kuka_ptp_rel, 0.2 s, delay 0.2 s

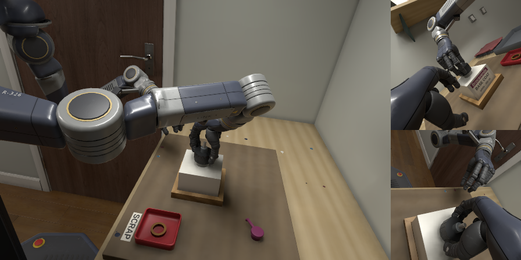R joints 1 88 -72 18 109 -101 -99, 593 -41 133, -1 0 -100, -50 87 1, 50, tips 15 14 124, 24 79 126, 6 79 125, -10 40 66, -22 39 60. L joints 36 18 -30 109 62 -71 -43, 504 96 125, 38 -43 -82, -53 62 -57, 51, tips 14 -14 124, 24 -79 125, 6 -79 125, -10 -40 66, -21 -39 59. Torso joints 514. Base. Camera 500 -583 514, 10 86 -49, 99 -7 8

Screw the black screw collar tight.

R: PTP_REL {A1 1.78, A2 -0.66, A3 0.34, A4 3.28, A5 -0.16, A6 1.87, A7 3.57}
R: GRIP(24.9)
R: SET_thumb({thumb_x 5.0, thumb_y 36.7, thumb_z -21.3})
R: SET_index({index_x -1.1, index_y -21.0, index_z -7.1})
R: SET_middle({middle_x -1.0, middle_y -19.7, middle_z -8.3})
R: SET_ring({ring_x 0.0, ring_y 0.0, ring_z -2.0})
R: SET_little({little_x 1.0, little_y 0.0, little_z -2.0})
L: GRIP(50.8)
